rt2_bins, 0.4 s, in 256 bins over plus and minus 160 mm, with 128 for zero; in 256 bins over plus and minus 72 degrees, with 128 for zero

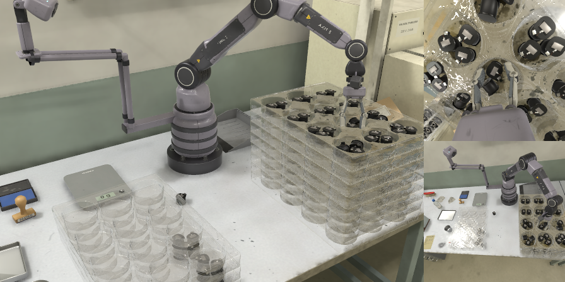R 508 221 1081, 27 -18 -95, -53 -85 0, 41. Camera 1274 -704 1621, -76 46 -46, 52 85 0

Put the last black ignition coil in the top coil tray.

0 113 108 156 128 128 127 142
